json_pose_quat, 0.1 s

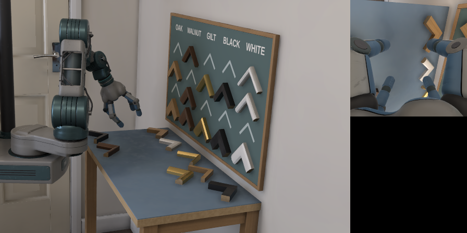R 380 298 102, 49 15 -86, 79 -50 36, 100, tips 0 -59 157, 59 0 158, 0 60 158, -58 0 157. Base. Camera 406 -1628 641, 9 96 -27, 100 -7 5
{"arm": {"position": [0.380, 0.298, 0.102], "rotation": [0.064, 0.827, 0.496, 0.257], "gripper": 0.100, "thumb": [0.000, -0.059, 0.157], "index": [0.059, 0.000, 0.158], "middle": [0.000, 0.060, 0.158], "ring": [-0.058, 0.000, 0.157]}, "base": [0.000, 0.000, 0.000]}

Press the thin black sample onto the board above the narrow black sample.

{"arm": {"position": [0.342, 0.306, 0.090], "rotation": [0.042, 0.844, 0.506, 0.172], "gripper": 0.099, "thumb": [0.000, -0.060, 0.157], "middle": [0.000, 0.059, 0.158], "ring": [-0.059, 0.000, 0.157]}}
